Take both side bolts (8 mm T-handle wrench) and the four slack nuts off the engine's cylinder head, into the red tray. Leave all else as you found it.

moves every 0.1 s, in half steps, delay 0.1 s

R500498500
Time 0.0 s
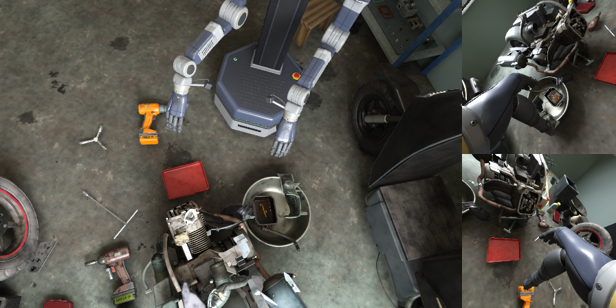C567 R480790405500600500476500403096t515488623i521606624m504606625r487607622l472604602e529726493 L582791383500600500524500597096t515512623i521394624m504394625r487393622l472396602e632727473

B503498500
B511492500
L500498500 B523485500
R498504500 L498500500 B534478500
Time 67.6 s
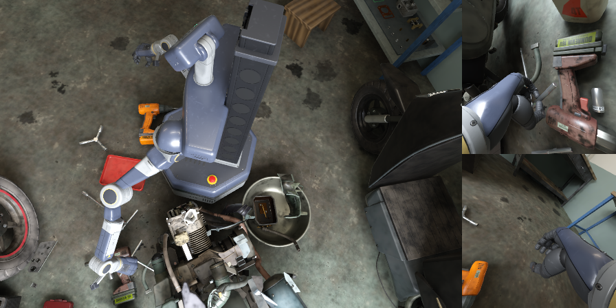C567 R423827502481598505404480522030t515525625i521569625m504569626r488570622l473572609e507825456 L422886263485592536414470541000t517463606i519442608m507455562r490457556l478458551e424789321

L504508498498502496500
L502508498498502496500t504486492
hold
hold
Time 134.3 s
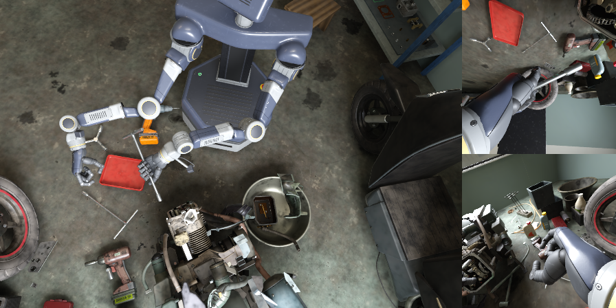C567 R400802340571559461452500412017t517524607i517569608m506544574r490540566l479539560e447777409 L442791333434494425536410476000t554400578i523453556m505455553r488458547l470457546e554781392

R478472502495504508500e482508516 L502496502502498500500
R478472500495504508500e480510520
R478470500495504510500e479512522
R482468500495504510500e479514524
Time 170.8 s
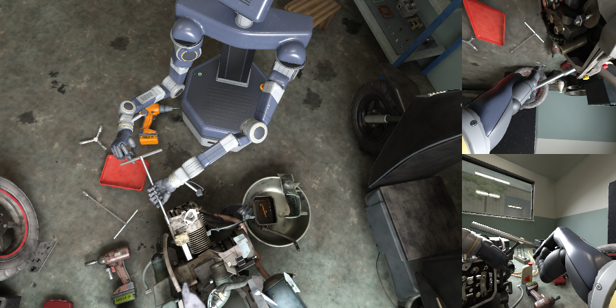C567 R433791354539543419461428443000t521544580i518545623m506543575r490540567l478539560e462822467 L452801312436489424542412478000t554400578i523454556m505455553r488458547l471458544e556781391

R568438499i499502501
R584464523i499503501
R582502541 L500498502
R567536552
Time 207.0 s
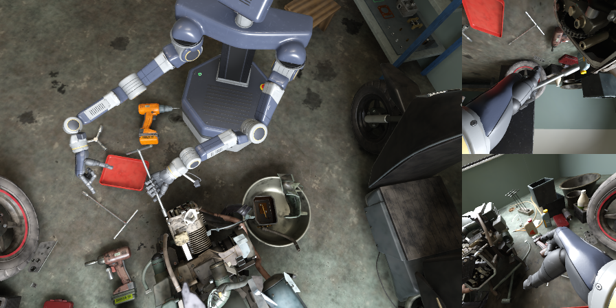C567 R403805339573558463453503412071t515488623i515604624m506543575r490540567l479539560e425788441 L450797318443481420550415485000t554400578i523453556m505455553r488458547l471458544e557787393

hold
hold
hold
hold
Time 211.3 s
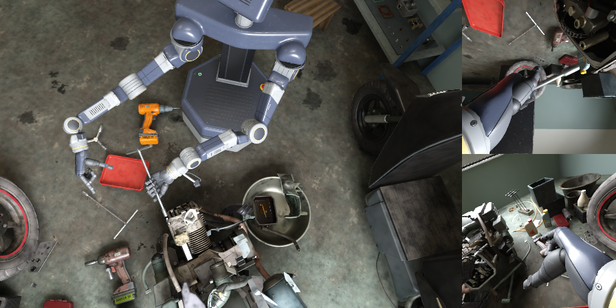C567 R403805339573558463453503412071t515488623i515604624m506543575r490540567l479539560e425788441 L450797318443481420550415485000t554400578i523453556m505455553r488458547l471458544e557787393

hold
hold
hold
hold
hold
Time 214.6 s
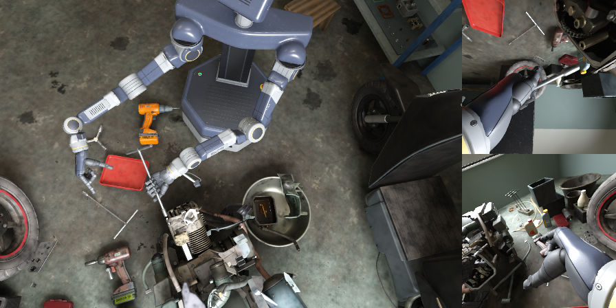C567 R403805339573558463453503412071t515488623i515604624m506543575r490540567l479539560e425788441 L450797318443481420550415485000t554400578i523453556m505455553r488458547l471458544e555789396

Le481512522
Le479508522
Le479508524
L502496500500498502500
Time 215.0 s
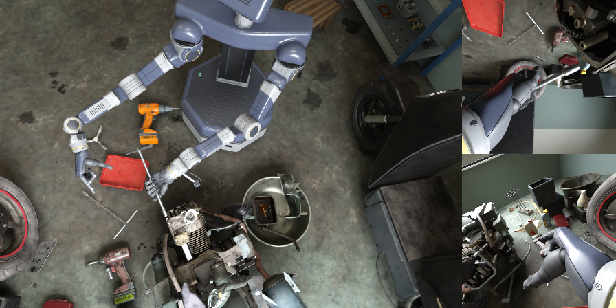C567 R403805339573558463453502412071t515488623i515604624m506543575r490540567l479539560e425788441 L450797318443481420550415484000t554400578i523453556m505455553r488458547l471458544e552793401

L504496500499496506500
L506494501497494510500
L504494502497494512500
L502490500497496512500e485512527
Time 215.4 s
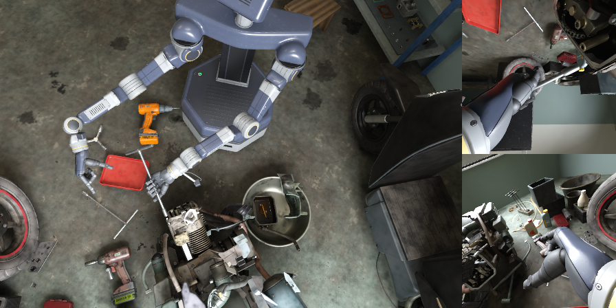C567 R403805339573558463453503412071t515488623i515604624m506543575r490540567l479539560e425788441 L451797318446476419554417488000t554400578i523453556m505455553r488458547l471458544e550795404

L504492500497496512500e469516543
L504494500497494512500e460510552
L506496499497494510500e456502554
L506498501497494508500e465500540
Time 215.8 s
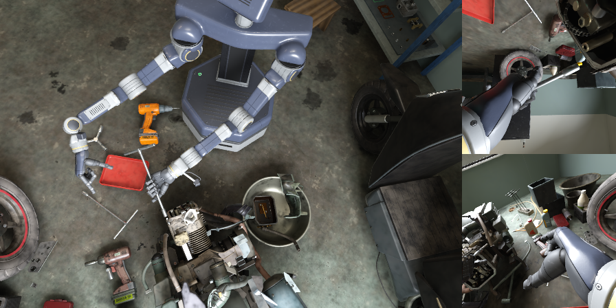C567 R403805339573558463453503412071t515488623i515604624m506543575r490540567l479539560e425788441 L452795318451469418561421493000t554400578i523453556m505455553r488458547l471458544e545798412

L506500501497494508500e483502524
L506496499497494508500
L504494498499496508500
L504494498499496508500
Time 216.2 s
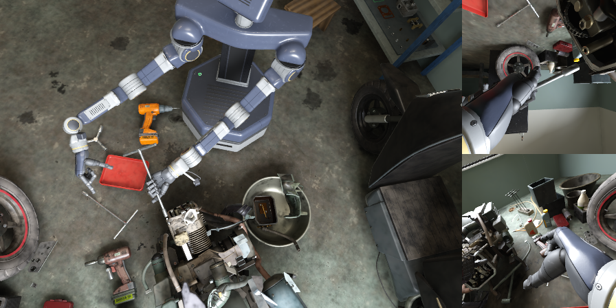C567 R403805339573558463453503412071t515488623i515604624m506543575r490540567l479539560e425788441 L453795318456464418565424498000t554400578i523453556m505455553r488458547l471458544e541799418

L504496498499496508500e500500502
L504496500499498508500
L504496500499498506500e500500502
L504496500499496506500e496498504
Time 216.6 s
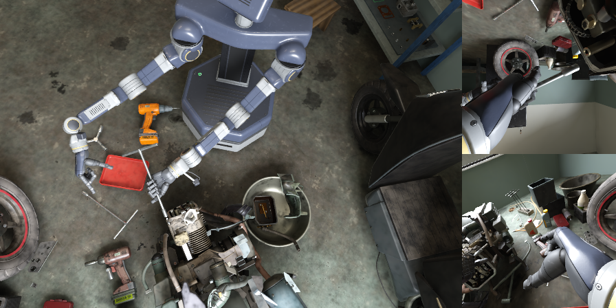C567 R403805339573558463453503412071t515488623i515604624m506543575r490540567l479539560e425788441 L454795317460460418569428501000t554400578i523453556m505455553r488458547l471458544e542800419

L502496502497496506500e498498502
hold
L502496498
hold
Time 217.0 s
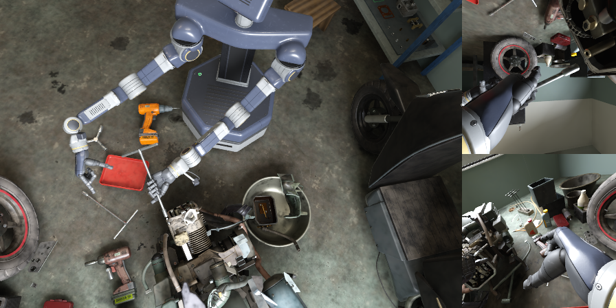C567 R403805339573558463453503412071t515488623i515604624m506543575r490540567l479539560e425788441 L454794318463457418571430504000t554400578i523453556m505455553r488458547l471458544e542800419

hold
hold
hold
hold
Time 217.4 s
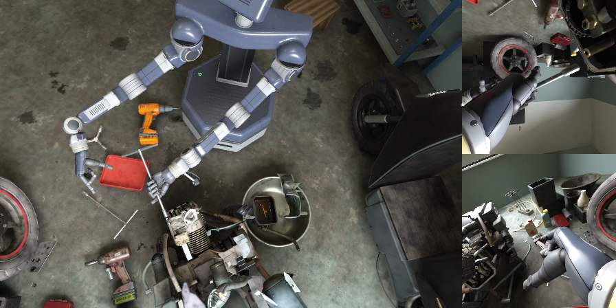C567 R403805339573558463453503412071t515488623i515604624m506543575r490540567l479539560e425788441 L454794317463457418571430504000t554400578i523453556m505455553r488458547l471458544e542800419

hold
L500496498
hold
hold
hold
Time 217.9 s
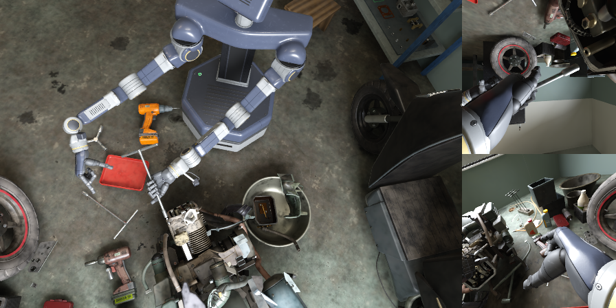C567 R403805339573558463453503412071t515488623i515604624m506543575r490540567l479539560e425788441 L454794317463457418571430504000t554400578i523453556m505455553r488458547l471458544e542800419

hold
hold
hold
hold
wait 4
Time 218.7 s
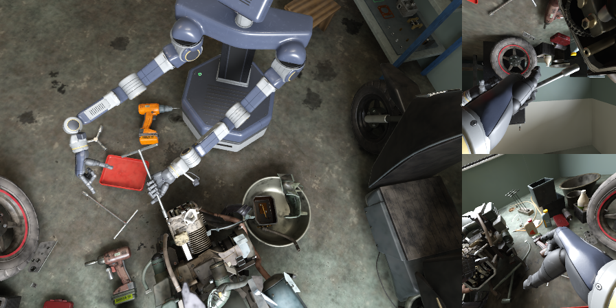C567 R403805339573558463453503412071t515488623i515604624m506543575r490540567l479539560e425788441 L454794317463457418571430504000t554400578i523453556m505455553r488458547l471458544e542800419

hold
hold
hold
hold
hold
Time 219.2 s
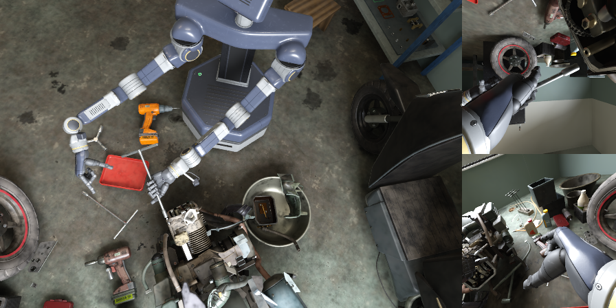C567 R403805339573558463453503412071t515488623i515604624m506543575r490540567l479539560e425788441 L454794317463457418571430504000t554400578i523453556m505455553r488458547l471458544e542800419

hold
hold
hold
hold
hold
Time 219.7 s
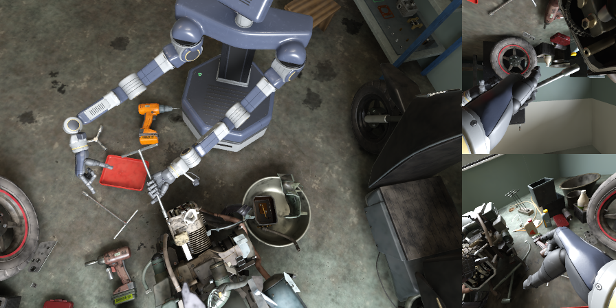C567 R403805339573558463453503412071t515488623i515604624m506543575r490540567l479539560e425788441 L454794317463457418571430504000t554400578i523453556m505455553r488458547l471458544e542800419

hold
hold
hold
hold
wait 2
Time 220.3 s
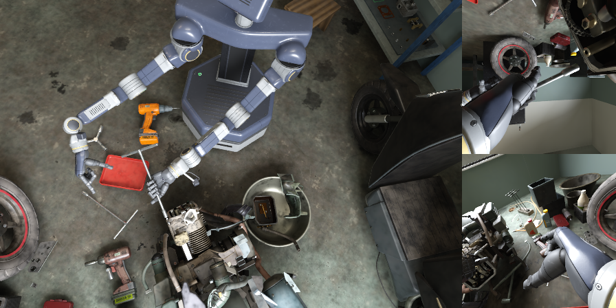C567 R403805339573558463453503412071t515488623i515604624m506543575r490540567l479539560e425788441 L454794317463457418571430504000t554400578i523453556m505455553r488458547l471458544e542800419

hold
L504502496
L507506491e510500485
L507508489e512498481
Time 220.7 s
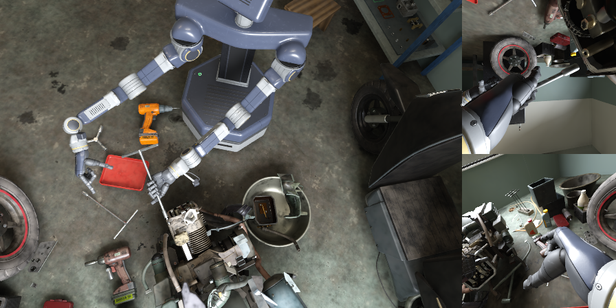C567 R403805339573558463453503412071t515488623i515604624m506543575r490540567l479539560e425788441 L454795316463457418571430504000t554400578i523453556m505455553r488458547l471458544e542800418

L507504487e510496481
L505500490e508494485
L505502492e505496489
L504500496e505496490
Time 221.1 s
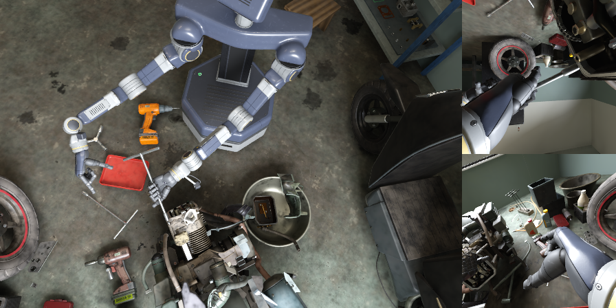C567 R403805339573558463453503412071t515488623i515604624m506543575r490540567l479539560e425788441 L455796314463457418571430504000t554400578i523453556m505455553r488458547l471458544e545800415

L505500494e505496490
L504498496e505496492
L504498498e502500496
L506498499e500500500
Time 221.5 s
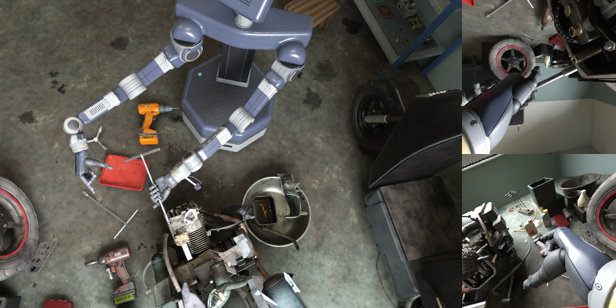C567 R403805339573558463453503412071t515488623i515604624m506543575r490540567l479539560e425788441 L456797313463457418571430504000t554400578i523453556m505455553r488458547l471458544e546799413

hold
L502498498
L500500496
L498498496
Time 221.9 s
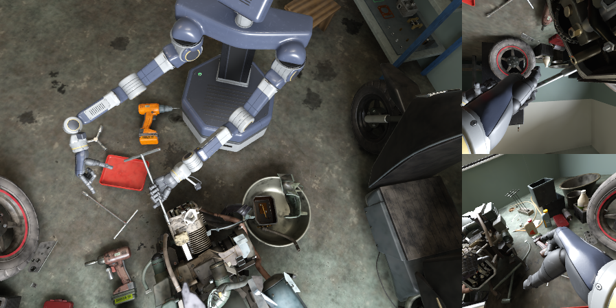C567 R403805340573558463453502412071t515488623i515604624m506543575r490540567l479539560e425788442 L456797313463457418571430504000t554400578i523453556m505455553r488458547l471458544e546800413

L499498494
L498496498
L504496500
L504498502
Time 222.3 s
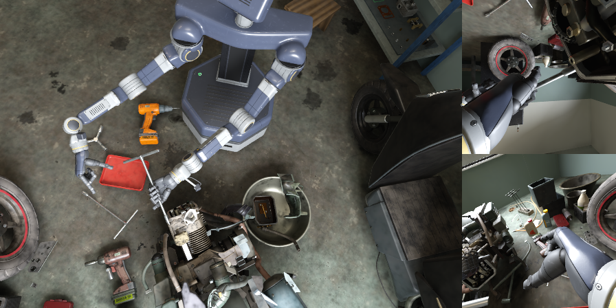C567 R403805339573558463453503412071t515488623i515604624m506543575r490540567l479539560e425788441 L456797312463457418571430504000t554400578i523453556m505455553r488458547l471458544e547798411

L504498500
L504498498
L502498498
L502498498
